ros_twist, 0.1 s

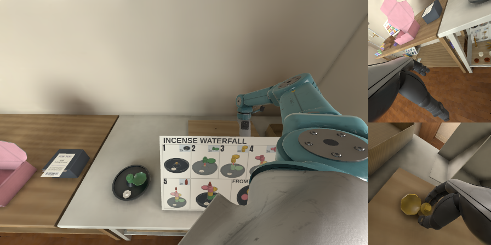R 239 -641 40, -2 -24 -97, -51 83 -20, 37, tips 16 21 124, 24 73 125, 6 73 125. L 265 312 65, -6 0 -100, -100 0 6, 96, tips 15 12 123, 21 -106 124, 4 -106 125. Base. Head -45 42. Camera 117 -60 619, 52 -53 -67, -71 -70 0

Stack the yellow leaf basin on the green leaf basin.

right_twist: {linear: {x: -0.002, y: 0.001, z: -0.013}, angular: {x: 0.00, y: 0.00, z: 0.00}}
right_gripper: {position: 0.031}
right_thumb: {thumb_x: -0.010, thumb_y: -0.088, thumb_z: 0.010}
right_index: {index_x: 0.000, index_y: 0.036, index_z: 0.010}
right_middle: {middle_x: 0.000, middle_y: 0.026, middle_z: 0.010}
left_twist: {linear: {x: 0.000, y: 0.000, z: 0.000}, angular: {x: 0.00, y: 0.00, z: 0.00}}
left_gripper: {position: 0.096}
left_thumb: {thumb_x: 0.000, thumb_y: 0.000, thumb_z: 0.000}
left_index: {index_x: 0.000, index_y: 0.000, index_z: 0.000}
left_middle: {middle_x: 0.000, middle_y: 0.000, middle_z: 0.000}
cmd_vel: {linear: {x: 0.000, y: 0.000}, angular: {z: 0.00}}
head: {pan: 0.00, tilt: 0.00}
